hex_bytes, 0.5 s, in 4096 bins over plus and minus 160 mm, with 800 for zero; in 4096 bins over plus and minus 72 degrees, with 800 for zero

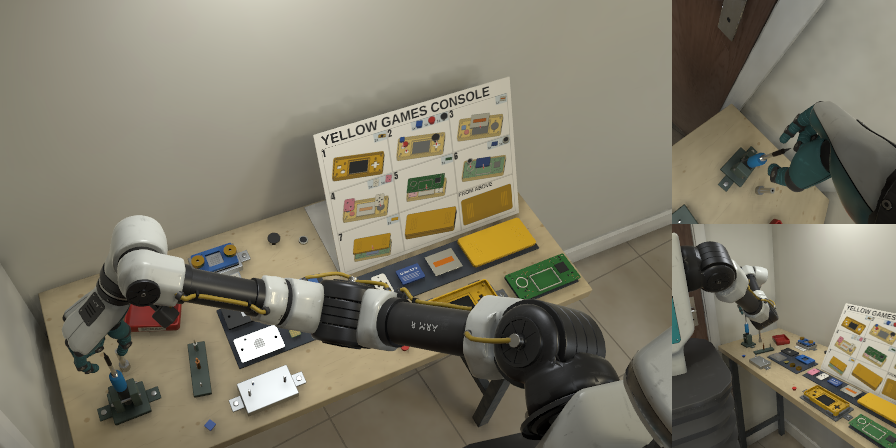R -317 1011 482, 0 100 0, -79 0 -61, 19, tips 15 23 124, 16 70 125, 6 44 74, -10 40 66, -21 40 59. Base. Camera 1993, 3 80 60, 100 -4 0

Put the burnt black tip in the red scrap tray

7FE7FF804800800800EDA8008458018007BF8028037FA80180E801806800800800800800800
